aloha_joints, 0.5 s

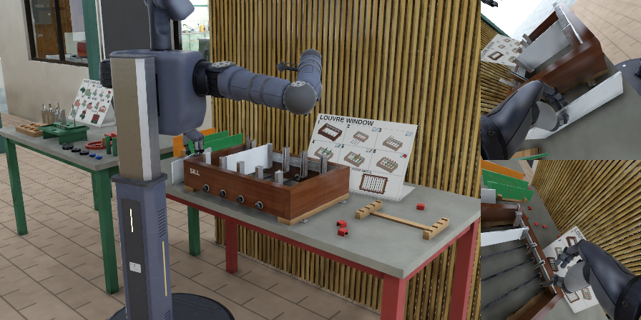R joints 102 115 -86 131 96 -68 0, 340 -420 332, 0 0 -100, 96 30 0, 20, tips 16 29 124, 24 64 126, 6 65 125, -10 40 66, -21 39 59. L joints 85 46 -121 116 96 -28 -40, 371 92 92, 0 0 -100, 10 100 0, 14, tips 15 -32 124, 23 -61 125, 6 -61 125, -10 -41 65, -22 -40 59. Torso joints 727. Base. Camera -1392 -1014 683, 86 43 -28, 44 -90 -1
[1.486, 0.807, -2.104, 2.017, 1.682, -0.494, -0.691, 0.14, 0.015, -0.032, 0.124, 0.023, -0.061, 0.125, 0.006, -0.061, 0.125, -0.010, -0.041, 0.065, -0.022, -0.040, 0.059, 1.784, 2.002, -1.505, 2.288, 1.679, -1.181, -0.003, 0.21, 0.016, 0.029, 0.124, 0.024, 0.064, 0.126, 0.006, 0.065, 0.125, -0.010, 0.040, 0.066, -0.021, 0.039, 0.059, 0.727, 0.000, 0.000, 0.000]

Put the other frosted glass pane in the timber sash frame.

[1.479, 0.817, -2.099, 2.009, 1.696, -0.495, -0.707, 0.00, 0.015, -0.042, 0.125, 0.024, -0.053, 0.125, 0.006, -0.052, 0.125, -0.010, -0.040, 0.066, -0.021, -0.040, 0.059, 1.784, 2.001, -1.505, 2.288, 1.679, -1.181, -0.002, 0.21, 0.016, 0.029, 0.124, 0.024, 0.065, 0.125, 0.006, 0.065, 0.125, -0.010, 0.040, 0.066, -0.021, 0.039, 0.059, 0.727, 0.000, 0.000, 0.000]
